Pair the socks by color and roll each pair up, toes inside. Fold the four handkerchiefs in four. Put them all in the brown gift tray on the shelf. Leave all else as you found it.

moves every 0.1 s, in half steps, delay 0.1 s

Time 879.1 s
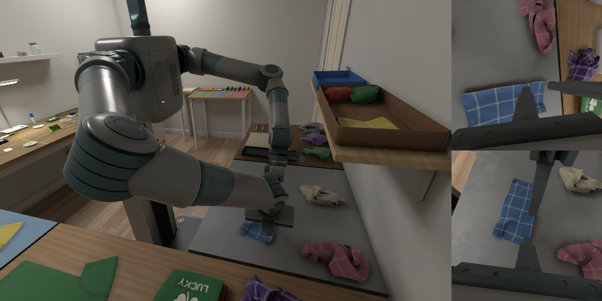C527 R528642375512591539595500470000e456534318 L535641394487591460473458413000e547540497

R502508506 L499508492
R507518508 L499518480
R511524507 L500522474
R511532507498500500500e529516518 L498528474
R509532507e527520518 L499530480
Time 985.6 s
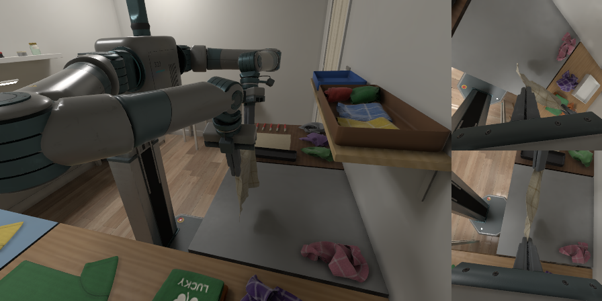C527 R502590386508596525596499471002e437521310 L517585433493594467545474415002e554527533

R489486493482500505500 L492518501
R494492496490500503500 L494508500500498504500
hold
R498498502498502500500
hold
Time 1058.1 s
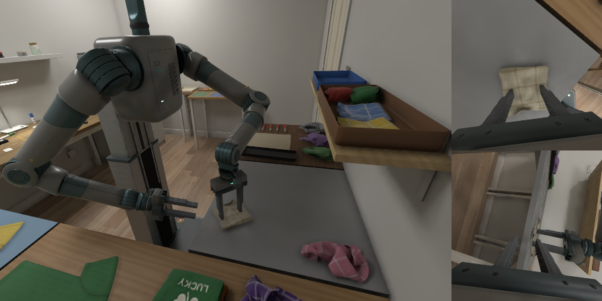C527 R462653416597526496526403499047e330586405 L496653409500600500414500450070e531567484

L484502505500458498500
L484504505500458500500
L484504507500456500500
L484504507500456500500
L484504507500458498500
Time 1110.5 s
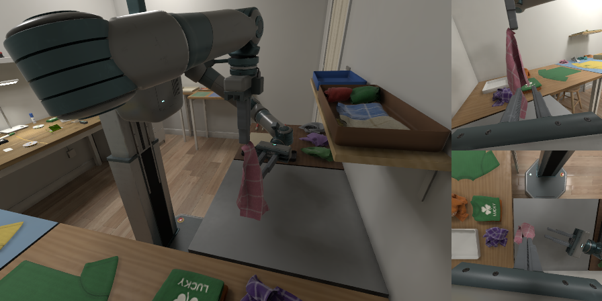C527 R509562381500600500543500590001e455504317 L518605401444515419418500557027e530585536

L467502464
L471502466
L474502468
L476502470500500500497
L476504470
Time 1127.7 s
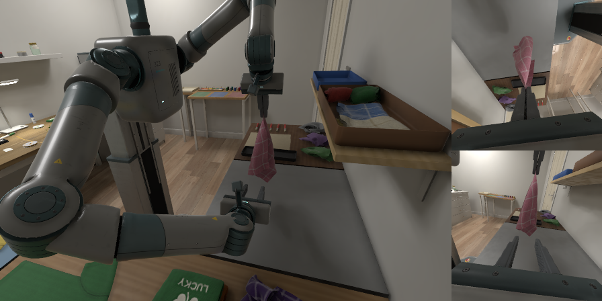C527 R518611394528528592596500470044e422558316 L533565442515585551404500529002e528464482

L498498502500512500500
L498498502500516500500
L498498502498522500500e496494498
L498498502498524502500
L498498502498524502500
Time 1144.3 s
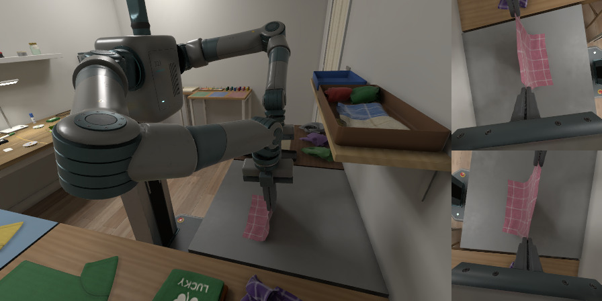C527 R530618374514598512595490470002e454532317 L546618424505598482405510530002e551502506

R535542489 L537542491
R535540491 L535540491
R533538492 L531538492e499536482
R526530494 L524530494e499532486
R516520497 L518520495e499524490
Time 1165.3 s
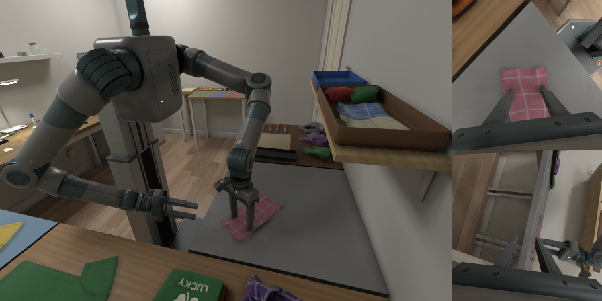C527 R462654416596526497526404499048e330586404 L505653397500600500441500581070e531544467

L469504518500532500500
L469502518500532500500
L471502518500534500500
L469504518500534500500
L469504520500534500500
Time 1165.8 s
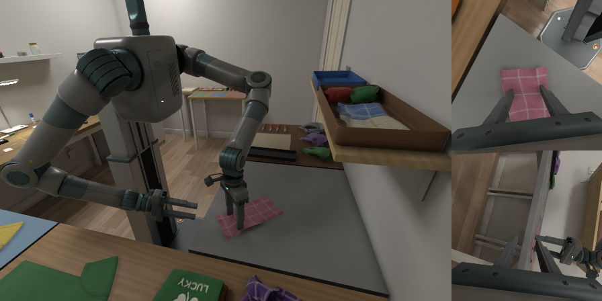C527 R462654416596526497526404499048e330586404 L499653400500600500464500593070e531543466

L467502520500532500500
L468502522500532500500
L466504525500532500500
L464504527500532500500
L460504527500530500500
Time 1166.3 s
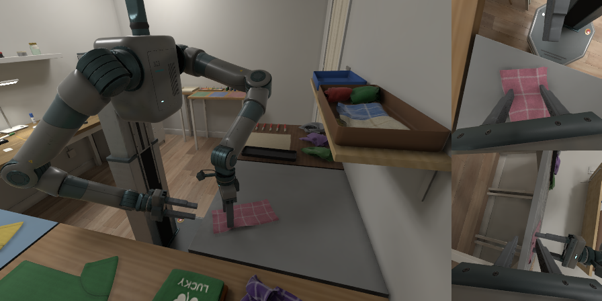C527 R462654416596526497526404499048e330586404 L493653404500600500485500599070e531542466

L460504529498530500500
L460502529498530500500
L462504529500530500500
L462504527500530500500
L464504527500528502500
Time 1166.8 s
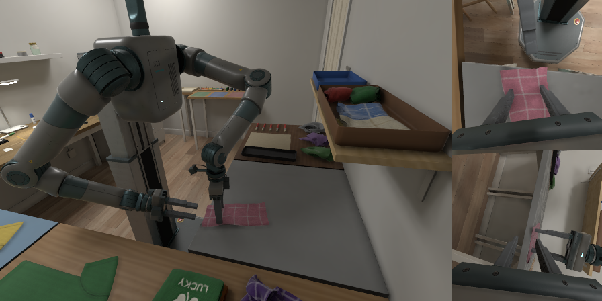C527 R462654416596526497526404500048e330586404 L485653410501600500510500600070e530541465

L468504524500524502500
L475502520500518500500
L483502513500512500500
hold
hold
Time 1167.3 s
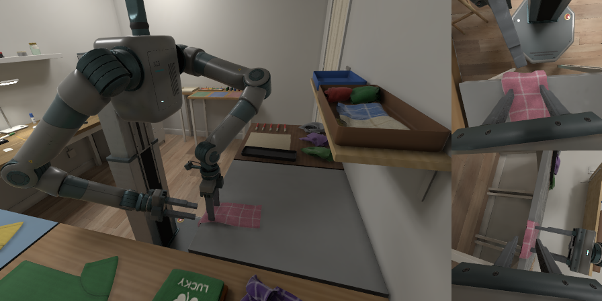C527 R462654416596526497526404499048e330586404 L480653413501600500523500597070e530540464

hold
hold
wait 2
R500500502500502500503
R502500502500502500507
R504500502
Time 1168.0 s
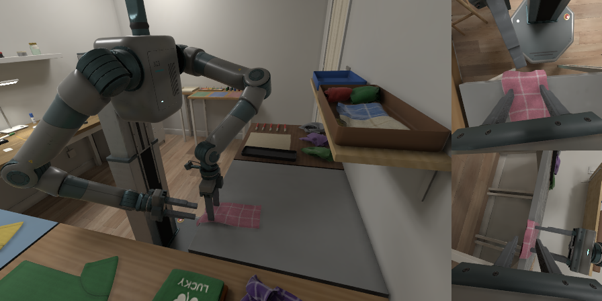C527 R462655416596526496526404499051e330586404 L480653413500600500523500597070e530540464

R506502502500500498500
R512502501
R518500501
R524498500
R528498500
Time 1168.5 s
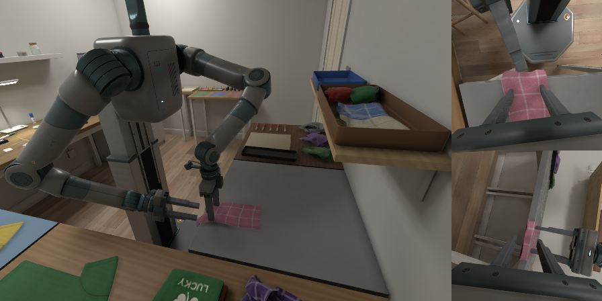C527 R464655416597526496526403499055e332588405 L480653413500600500523500597070e530540464

R530498500
R530498500500500500494
R524498500
R516496501500500500487
R508494501
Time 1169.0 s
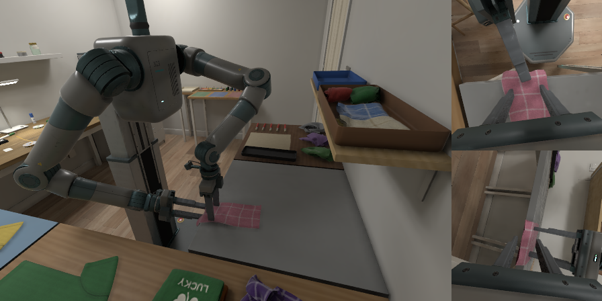C527 R471655416597526496526403499037e335592408 L480653413500600500523500597070e530540464

R504494502500500500488
R502492502
R500492502500500500490
R500492502
R500494502500500500497
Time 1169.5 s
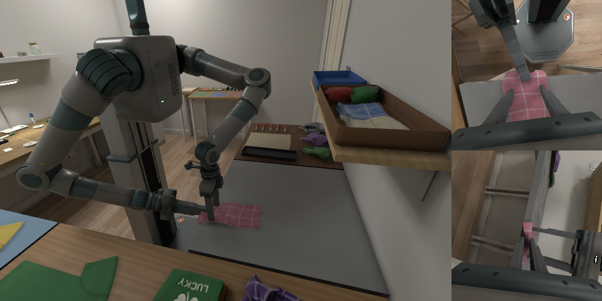C527 R472654416597526496526403499014e335592409 L480653413500600500523500597070e530540464

hold
hold
hold
R498498502500500500497
hold
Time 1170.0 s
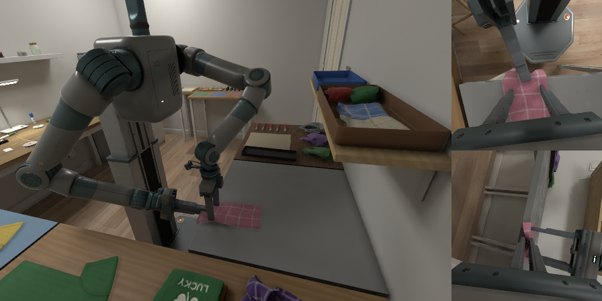C527 R472653416597526496526403499006e335592409 L480653413500600500523500597070e530540464

R500498500500500500503
hold
hold
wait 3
R500498502500500500495
hold
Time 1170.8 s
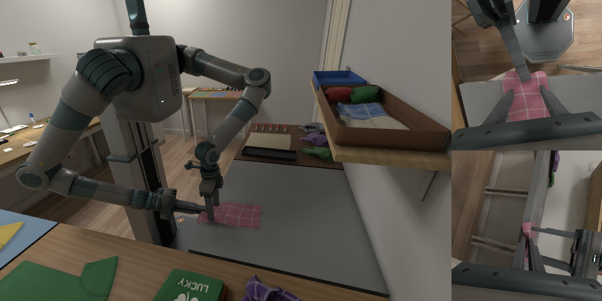C527 R472653416597526496526403499008e335592409 L480653413500600500523500597070e530540464

R500498502
hold
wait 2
R500500502498500500510
R498502502498500500513
R496504502
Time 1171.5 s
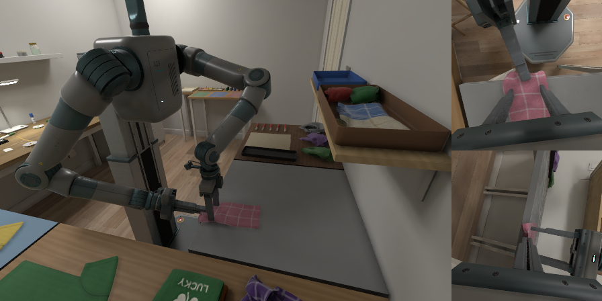C527 R472653416597526496526403499016e335592409 L480653413500600500523500597070e530540464

R494504502500500500512
R492504503
R490506501500500500512
R488506501
R486506503498500500508
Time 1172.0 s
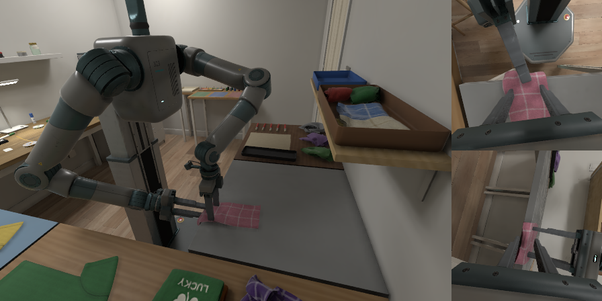C527 R470655416597526496526403499040e335591407 L480653413500600500523500597070e530540464

R482506503
R480504503500500500504
R478502504
R478500504
R482500503
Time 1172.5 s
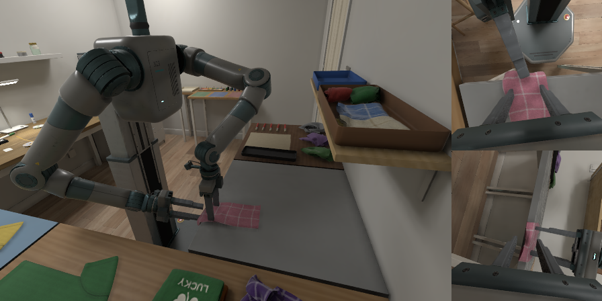C527 R466656416597526496526403499052e333589405 L480653413500600500523500597070e530540464

R486498501
hold
R496498502500500500503
hold
hold
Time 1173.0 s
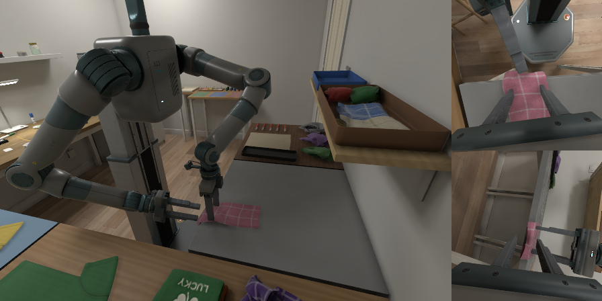C527 R464656416597526496526403499055e332588405 L480653413500600500523500597070e530540464

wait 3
L500504502
L504502502
L510502501
L518502499
L524502496498500500500
L526504496
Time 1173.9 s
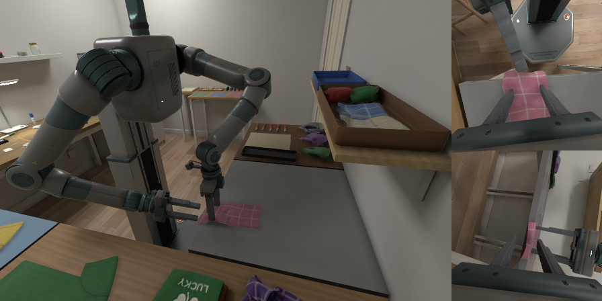C527 R464656416597526496526403499055e332588405 L481653412500600500523500597070e530540464

L526504496
L524504496
L522502496
L518502499
L512504499
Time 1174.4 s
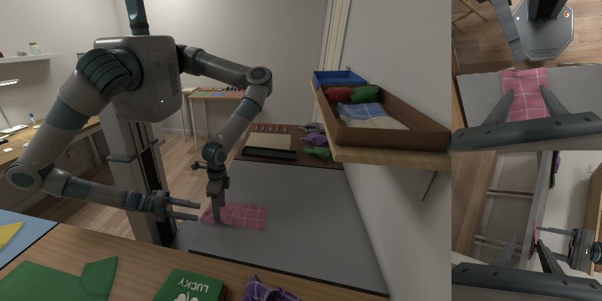C527 R464656416597526496526403499055e332588405 L487653411500600500523500597070e532539466

hold
L504504502
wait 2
L500504502
L496502504
L492502505
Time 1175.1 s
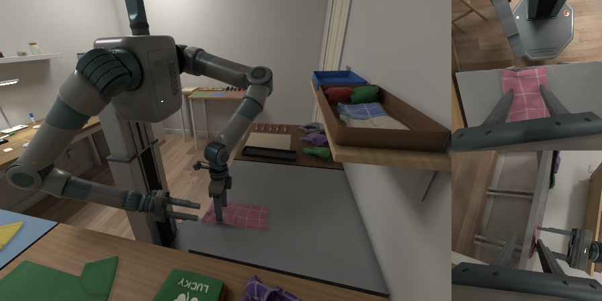C527 R464656416597526496526403499055e332588405 L488653411500600500523500597070e532539467

L486504505
L480504507
L476504508
L474504508
L474504508
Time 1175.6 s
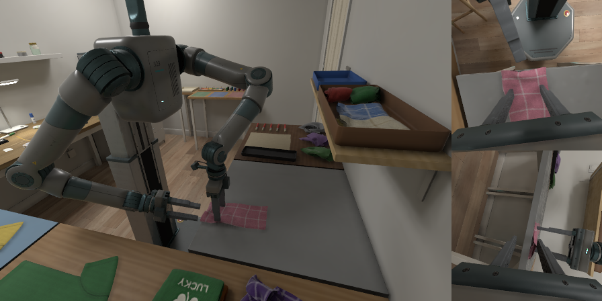C527 R464656416597526496526403499055e332588405 L485653412500600500523500597070e531540466

L478504508
L482504507
L486504505
hold
hold
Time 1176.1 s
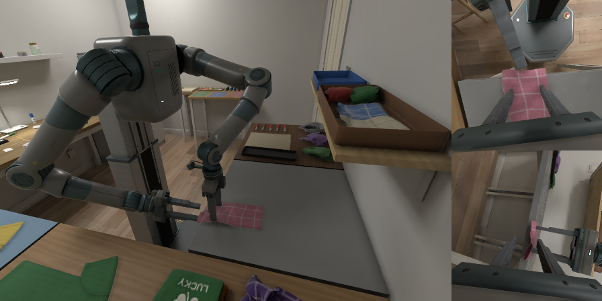C527 R464656416597526496526403499055e332588405 L482653412500600500523500597070e530540465

hold
R500498502498500496500
R502496502499502492496e509506485
R504494502499504488500e516512477
R506492502499504484495
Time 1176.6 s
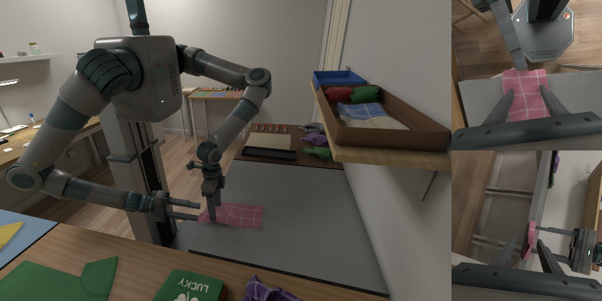C527 R465655416597522495522402499051e333589403 L482653412500600500523500597070e530540465

R508492501499504484500
R510494501499504484500
R516494503499504486500
R520496501499504486497
R522496500499504488500
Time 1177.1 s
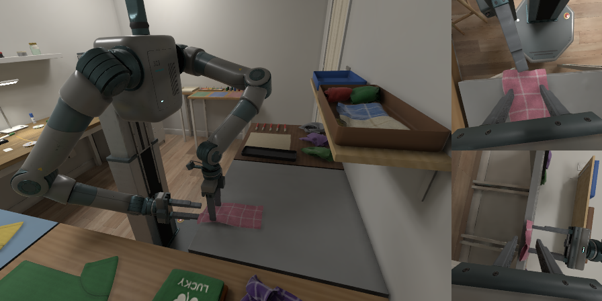C527 R467654416599512492512401499047e337593400 L482653412500600500523500597070e530540465

R520496501499504488495
R518496501497504490500
R514496501497502492491
R508496501
R504496500500500498491
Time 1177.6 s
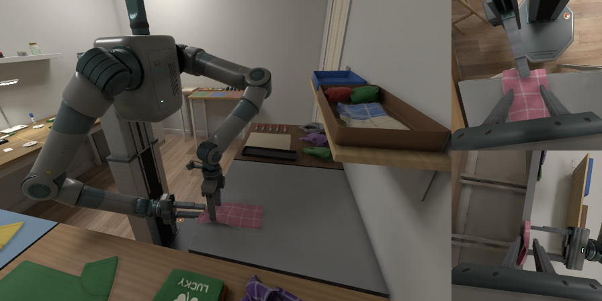C527 R472654416599503489503400500033e343598401 L482653412500600500523500597070e530540465

hold
R498496502500500500493
R496496502
R494496502500500500493
R494498502
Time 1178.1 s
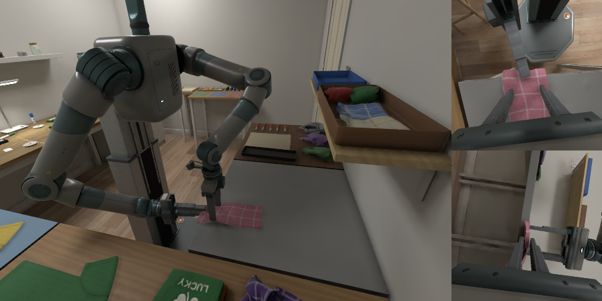C527 R471653416599503489503400500010e342598401 L482653412500600500523500597070e530540465

R494498502
hold
hold
R498498502500500500497
hold
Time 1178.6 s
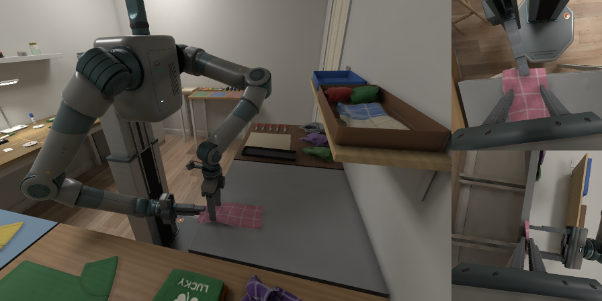C527 R471653416599503489503400500003e342597401 L482653412500600500523500597070e530540465

R498498502500500500505
hold
hold
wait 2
R498500500500500500495
hold
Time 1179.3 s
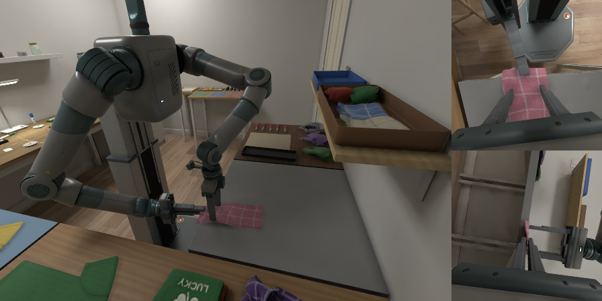C527 R471653416599503489503400500003e342597401 L482653412500600500523500597070e530540465

hold
R500498502
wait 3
L496492504e505504508
L498480506e511506517
L505460514e523510534
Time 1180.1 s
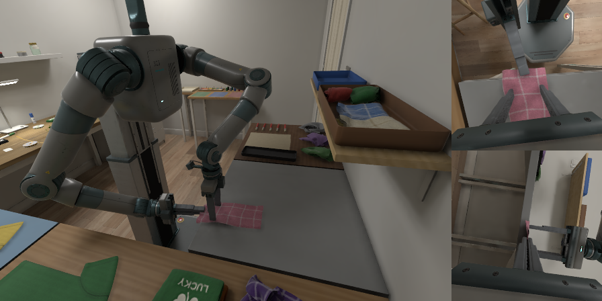C527 R471653416599503489503400500002e342597401 L481652413500600500523500597070e531541466

L516444523e534512554
L527440540e543498563
L536444556
L541450567
L543452573
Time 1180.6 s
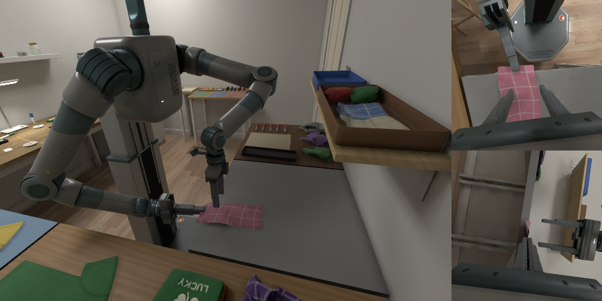C527 R471653416599503489503400500002e342597401 L487640421500600499523501597070e540538479

R498496502500498502500 L545456575
R500490502498494506500 L547458575
R504482500499490512500 L553464572
R506476500499486518500 L557470570
R508472499500482522500 L563478570
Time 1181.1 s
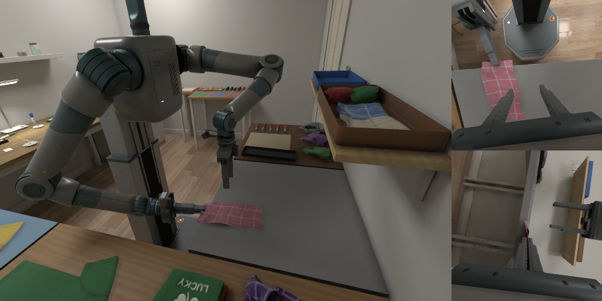C527 R471651416599510494510400500002e339594398 L499632437500600499523501597070e549529497

R510468499500478524500 L565482570e526466588
R510466499500478524500 L565486568e522464585
R512464499500478522500 L561488562
R516464499499476520500 L547490547
R524462496499474516500 L532492534
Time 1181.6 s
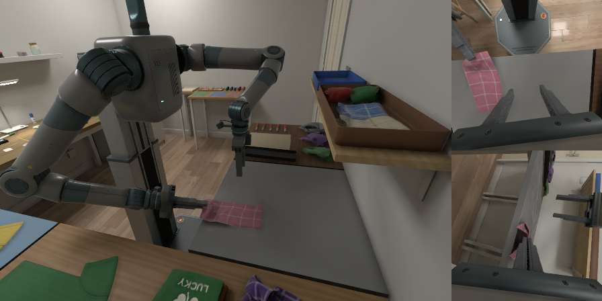C527 R474644415596527511527404504002e334589395 L513629451500600499523501597070e553522515

R530460494497474514500 L515496519
R534460494497474512500
R538462493497476512500
R542468493495478514500
R545474491495484516500
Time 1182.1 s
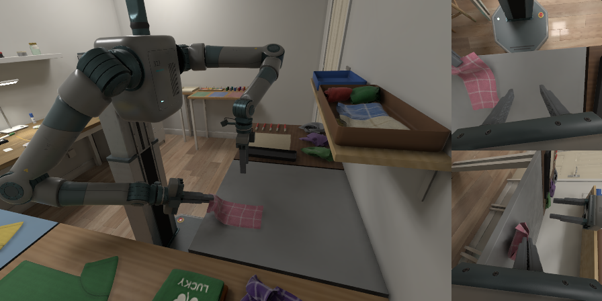C527 R482636413588538528536407512002e340592387 L515628453500600500523500597070e554522518

R545480491493488517500
R532488494495494512500
hold
hold
R498498502
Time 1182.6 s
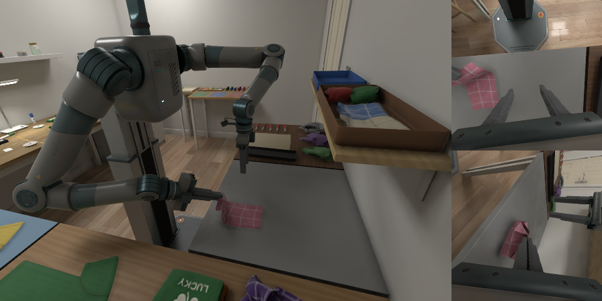C527 R488633412583546531543411517002e347599388 L515628453500600500523500597070e554522518

hold
R502498502500500502500
R518494499498498506500 L502494500
R536488493497496514500 L502490498500500498500
R547488491493496519500
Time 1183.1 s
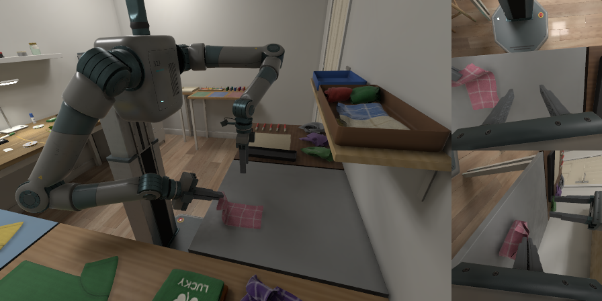C527 R491632412581549532545413518002e351602388 L515628453500600500523500597070e554521518

R549492488492500523500e593560511
R549500490492506525500
R547506491492512527500
R545510491492516527500 L498498502
R545512491490516527500
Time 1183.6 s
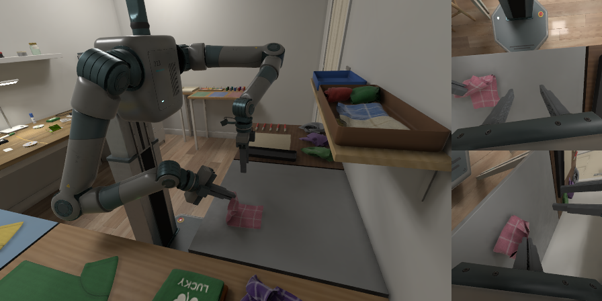C527 R502633409572564525561424520002e372614393 L515627453501600500523500597070e554521517

R543512491490518529500
R541512491492518527500
R530510494496516522500
R520508497497512516500
R518502503499508510500e552504466
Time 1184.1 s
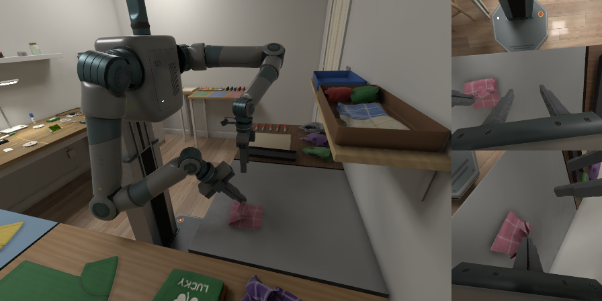C527 R511636407561578513576437515002e393621399 L515627453501600500523500597070e554521517

R516500505499506508500e549480378
R512508501499508512500e558452301
R510518493499514518500e583430288
R511526489500518522500e592450361
R515526491500520524500e589480450
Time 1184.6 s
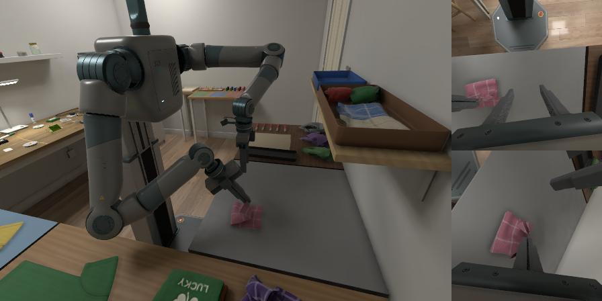C527 R514638407554584506584446508002e408613367 L515627452501600500523500597070e554521517

R518524497500520526500e583504506
R520520499498522526500e585502514
R520520499498522526500e588494504
R516522497500520526500e586486492
R512522497502518528500e581482488
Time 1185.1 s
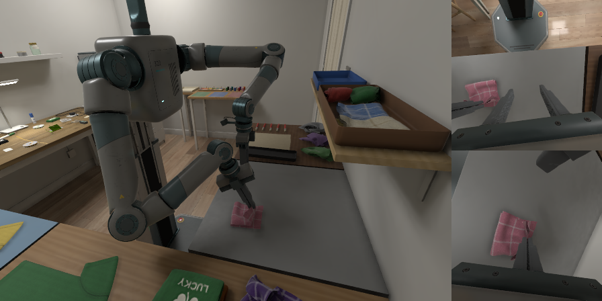C527 R518643406539592499592461496002e422613368 L515627453501600500523500597070e554520517

R510522499504518528500e575478487
R508522499504518528500e573476487
R506522500504516528500e567474487
R506520500504514524500e559476486
R504516500503512520500e547478489
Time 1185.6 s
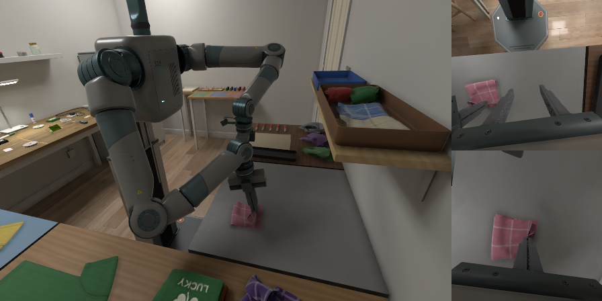C527 R521649405516599497597484481002e441607364 L515627453501600500523500597070e554520517

R502510500503508512500e533484490
R500506500e518490493
R498502500500502502500
hold
hold
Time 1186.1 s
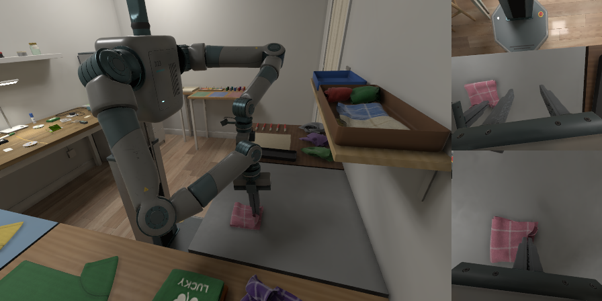C527 R521651405510599498597489477002e445605363 L515627453501600500523500597070e554521517

R500500500500500500510
R502498500500500500505e508494495
R504498500500500500507e511488489
R508496499e517484485
R510496499500500500512e519482485
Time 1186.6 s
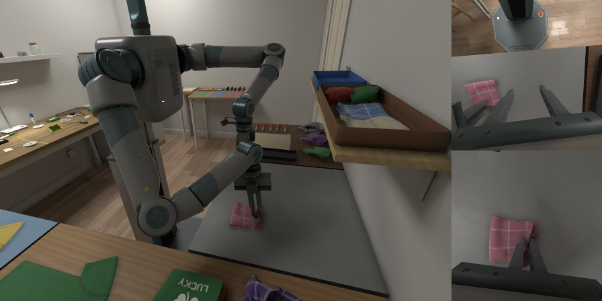C527 R522651405510599498597490477015e446604361 L515627453501600500523500597070e554521517

R512496499e521482484
R512494497500500500507e521480484
R512494497e521480484
R512492497e521480484
R514490499e523480484
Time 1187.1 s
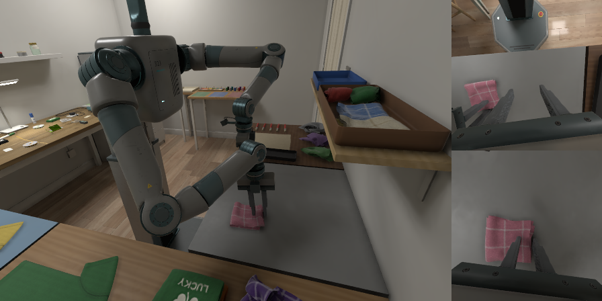C527 R525650404510599498597490477032e450599358 L515627453501600500523500597070e554521517

R512486499e523478484
R510476499e526470478
R504466500500500500503e528462472
R500456500e530454466
R498450500e529452464
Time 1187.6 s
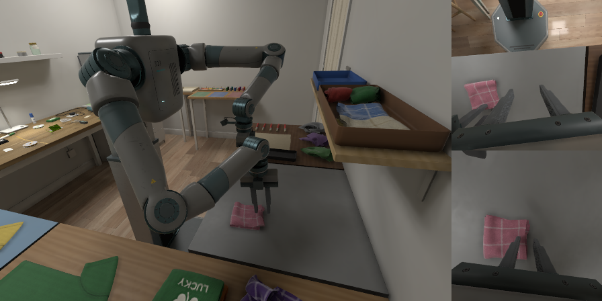C527 R527645404510599498597490477035e456593352 L515627453501600500523500597070e554520517

R496456500e526458470
R496466500e521468478
R496480502e513482487
hold
hold
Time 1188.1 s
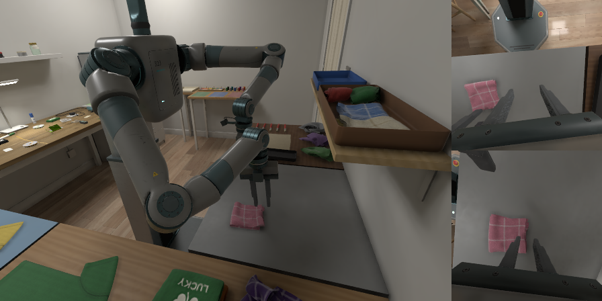C527 R527638404510599498597490477035e459586348 L515627453501600500523500597070e554521517

hold
R496496502502496498497 L498500500
R490494503506492494491 L498500498
R482490503511484489500 L498502496
R474488504515478485493 L495502492500498500500
R468486504517474483500 L495502490
